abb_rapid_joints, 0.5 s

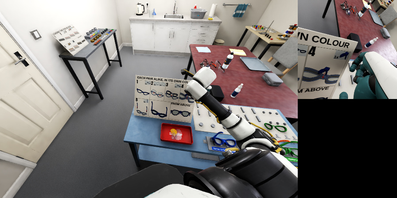R joints 3 53 117 22 -101 78, 402 -488 222, 2 5 -100, 44 -90 -4, 30, tips 16 16 107, 16 78 107, 6 44 74, -10 40 66, -21 39 60. Torso joints 462. Base. Head -23 47. Camera 64 -37 714, 63 -26 -73, -39 -92 0
MoveAbsJ [2.8,53.1,117.2,21.9,-101.2,77.8], vmax, fine, tool0;
g_MoveTo 30.2;
Set_thumb [16.4,15.5,107.1];
Set_index [16.2,77.8,107.2];
Set_middle [6.0,43.7,74.4];
Set_ring [-9.6,40.4,66.2];
Set_little [-20.8,39.4,59.6];
Set_torso [462.4];
Set_base [0.0,0.0,0.0];
Set_head [-22.9,47.1];

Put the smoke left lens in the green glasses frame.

MoveAbsJ [-4.0,52.5,107.3,17.4,-99.6,93.8], vmax, fine, tool0;
Set_thumb [16.5,15.5,107.3];
Set_index [16.2,77.9,107.1];
Set_middle [6.0,43.7,74.5];
Set_ring [-9.7,40.1,65.4];
Set_little [-20.9,38.9,59.2];
